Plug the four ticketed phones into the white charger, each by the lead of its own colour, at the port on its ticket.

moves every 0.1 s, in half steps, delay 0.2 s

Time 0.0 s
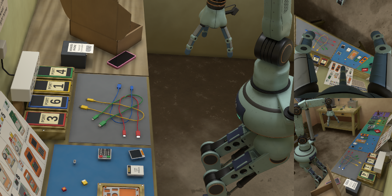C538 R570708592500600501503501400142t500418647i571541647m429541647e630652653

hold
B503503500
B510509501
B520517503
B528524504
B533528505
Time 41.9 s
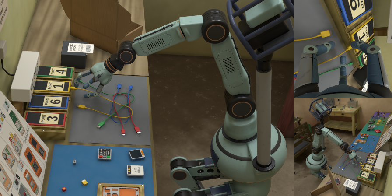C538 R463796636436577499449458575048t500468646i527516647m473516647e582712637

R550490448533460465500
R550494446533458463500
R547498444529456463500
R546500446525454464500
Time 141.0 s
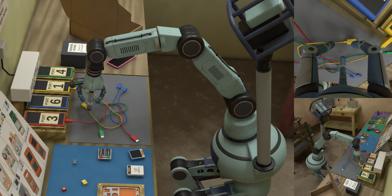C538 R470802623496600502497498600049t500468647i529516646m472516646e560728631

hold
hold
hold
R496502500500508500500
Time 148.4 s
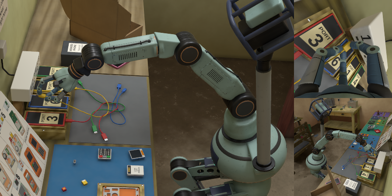C538 R430784603433574496458467584015t500491645i525514646m493505645e556732625

hold
hold
R496502500500502502500
R494502501
R492502501500502500500
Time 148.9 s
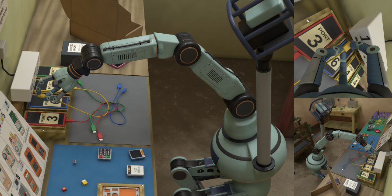C538 R430783603433574496458467584015t500491645i525514646m493505645e556732625

R490502501500502500500
R488502501500502502500
R490502501500502502500
R492500501500502502500
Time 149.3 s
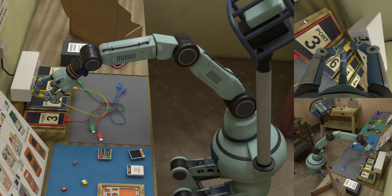C538 R428784603433574497460466585015t500491645i525514646m493505645e555734625

R494500501
R494500501
R494500501
R494500499
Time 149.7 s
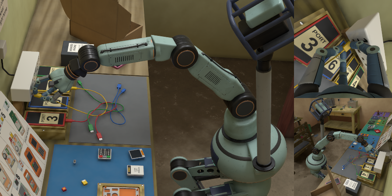C538 R426784603432573498461466586015t500491645i525514646m493505645e553735624

R494500499t500507497i493497498m509495495
Ri492496498m510494495
Ri493496497
Rt500508496
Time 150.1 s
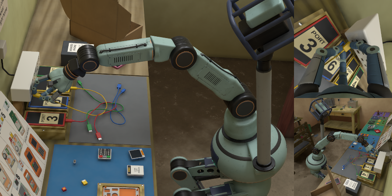C538 R425784603432573498461466586015t500491646i525514645m492504646e553737624

Ri492496497
hold
R498498500500500502500
R498496500500500504500
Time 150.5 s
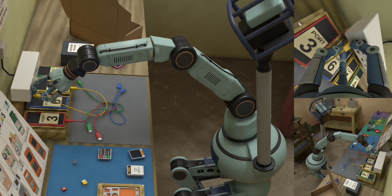C538 R425784603432573498461466585015t500490646i524514645m492504646e552737624

R496494500499500508500
R496490500499500510500
R498486500499500510500
R496486500499500510500
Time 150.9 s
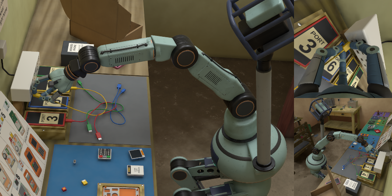C538 R425784603429570498462464586015t500490646i524514645m492503646e554735624

R490490501501500508500
R490496499501500506500
R490498499
R490500501t500506498m508496495
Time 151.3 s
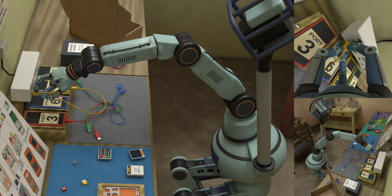C538 R425781603425566498464462586006t500493644i517510643m495502645e556733625

Rt500504499i503501502m505498497
R496500500m505497497
Rt500505498i501500501m507496497
Rt500506498i498499500m508495496
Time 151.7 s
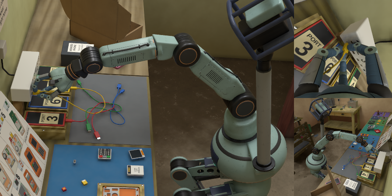C538 R424781603424565498465462586007t500493645i518511643m495503645e555733625

Ri499499500
Rt500503499i502501501m504496498
Rt500504499i502501501m505496498
Rm506495497
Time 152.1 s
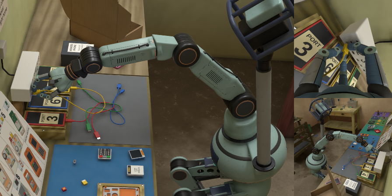C538 R423781603424565498465462586007t500494646i519511644m495504646e555733625

R500502500500500504500t500503498m505496497
R500502500501502506500t500499500i502501502m500499500
R500502500499502510500i499499502
R500504500499500512500i498499501
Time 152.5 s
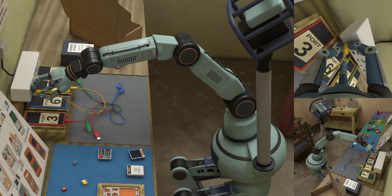C538 R423781603423564498466461586009t500493646i520512645m495504647e555733625

R500504502501500512500i496498500
R500504500501500512500i495497500
R500504500499500512500
R498504500499500510500t500503498i497498498m505497497
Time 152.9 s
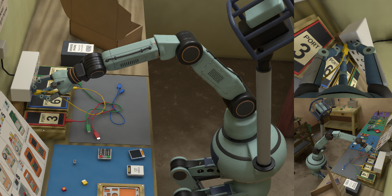C538 R423782603418557499470459586009t500492647i519511647m494504647e557731625

R498506500501500510500t500506497i493496496m509495495
R498506500501500512500t500509495i489494494m513492492
R498506500499500512500i490494495
R496506498499500508500
